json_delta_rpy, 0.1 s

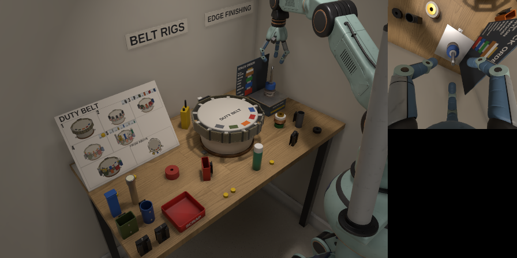R 605 -240 273, 0 0 -100, 100 4 0, 66, tips 0 -41 147, 35 20 146, -36 20 146. Camera -252 790 832, 67 -45 -59, -58 -81 -4

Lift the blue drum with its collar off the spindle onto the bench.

{"arm": {"position": {"x": 0.2, "y": -0.9, "z": -17.3}}}
